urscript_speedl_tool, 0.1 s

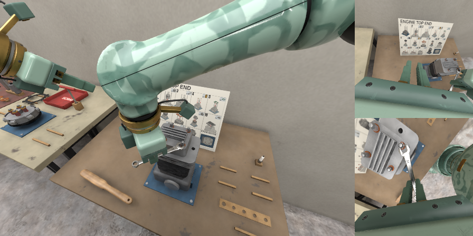R -62 287 184, 1 100 4, 43 3 -90, 10. L -235 164 312, 40 70 58, 82 0 -57, 15. Base. Head 0 41. Camera 569, 0 66 75, 100 0 0

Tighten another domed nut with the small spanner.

speedl(in_tool([-0.018, 0.004, 0.001, -0.06, -0.05, 0.00]), a=5) # right
rq_move(254) # right
speedl(in_tool([0.000, 0.000, 0.000, 0.00, 0.00, 0.00]), a=5) # left
rq_move(220) # left
set_base([0.000, 0.000, 0.00])
set_head([0.00, 0.00])
